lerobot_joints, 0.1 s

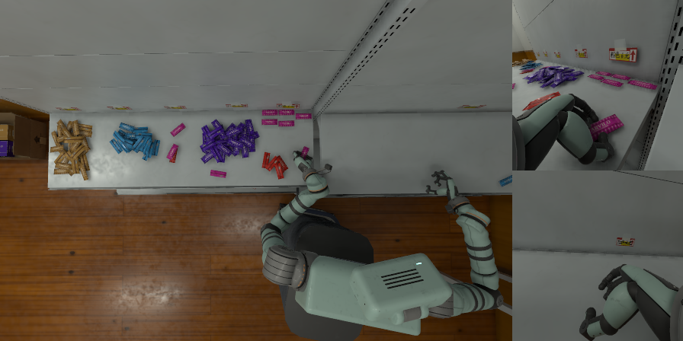R joints 2 64 10 129 76 -61 79, 468 -299 126, 16 60 -79, 96 -26 0, 22, tips 13 15 90, 13 63 92, 5 36 62. L joints 16 8 -24 118 -2 -110 145, 495 186 -1, 59 -16 -79, -26 -97 0, 12, tips 15 -21 91, 15 -55 91, 5 -37 58. Torso joints 152. Base. Camera 333 355 1174, 4 2 -100, 19 -98 -1
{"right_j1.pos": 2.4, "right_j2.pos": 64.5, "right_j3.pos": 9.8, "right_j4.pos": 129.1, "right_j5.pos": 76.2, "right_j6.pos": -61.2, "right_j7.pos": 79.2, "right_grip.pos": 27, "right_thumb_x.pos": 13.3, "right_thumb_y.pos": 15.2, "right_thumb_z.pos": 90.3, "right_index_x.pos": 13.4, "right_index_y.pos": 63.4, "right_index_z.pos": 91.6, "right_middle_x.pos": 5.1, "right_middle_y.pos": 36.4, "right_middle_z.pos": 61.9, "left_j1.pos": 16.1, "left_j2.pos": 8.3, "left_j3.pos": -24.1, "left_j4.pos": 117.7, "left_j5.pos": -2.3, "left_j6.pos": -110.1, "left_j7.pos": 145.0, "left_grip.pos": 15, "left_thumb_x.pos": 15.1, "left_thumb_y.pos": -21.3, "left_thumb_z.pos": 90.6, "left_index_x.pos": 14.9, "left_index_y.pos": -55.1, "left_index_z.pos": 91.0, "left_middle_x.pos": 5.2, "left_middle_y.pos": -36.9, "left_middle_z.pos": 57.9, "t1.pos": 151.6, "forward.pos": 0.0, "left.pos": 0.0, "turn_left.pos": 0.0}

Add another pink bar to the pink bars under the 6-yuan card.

{"right_j1.pos": 2.3, "right_j2.pos": 64.5, "right_j3.pos": 9.9, "right_j4.pos": 129.1, "right_j5.pos": 76.3, "right_j6.pos": -61.2, "right_j7.pos": 79.2, "right_grip.pos": 28, "right_thumb_x.pos": 13.2, "right_thumb_y.pos": 15.0, "right_thumb_z.pos": 90.4, "right_index_x.pos": 12.8, "right_index_y.pos": 63.2, "right_index_z.pos": 91.1, "right_middle_x.pos": 5.1, "right_middle_y.pos": 36.4, "right_middle_z.pos": 62.0, "left_j1.pos": 16.3, "left_j2.pos": 7.7, "left_j3.pos": -23.7, "left_j4.pos": 118.6, "left_j5.pos": -2.2, "left_j6.pos": -110.8, "left_j7.pos": 144.3, "left_grip.pos": 0, "left_thumb_x.pos": 14.1, "left_thumb_y.pos": -26.3, "left_thumb_z.pos": 88.6, "left_index_x.pos": 15.9, "left_index_y.pos": -48.1, "left_index_z.pos": 89.0, "left_middle_x.pos": 5.2, "left_middle_y.pos": -36.8, "left_middle_z.pos": 55.3, "t1.pos": 151.5, "forward.pos": 0.0, "left.pos": 0.0, "turn_left.pos": 0.0}
